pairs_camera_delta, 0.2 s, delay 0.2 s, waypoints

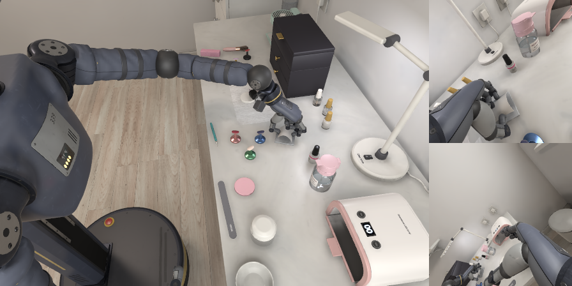R -5 230 418, 41 -68 61, 90 41 -15, 96, tips 15 -12 123, 21 106 124, 4 106 125, -13 107 122, -28 104 102. L 235 -25 901, 4 71 71, -96 -17 22, 21, tips 16 -22 106, 17 -71 107, 6 -44 73, -10 -41 64, -22 -40 58. Camera 693, -7 -65 -76

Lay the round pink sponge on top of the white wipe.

R: position x=+0 y=+0 z=+0 | L: position x=-1 y=-2 z=-2 rotation rx=-0.4 ry=-0.3 rz=-0.2 grip=+19 thumb thumb_x=-2 thumb_y=+13 thumb_z=+11 index index_x=-2 index_y=-14 index_z=+10 middle middle_x=+0 middle_y=+0 middle_z=+1 ring ring_x=+0 ring_y=+0 ring_z=+1 little little_x=+1 little_y=+1 little_z=+1
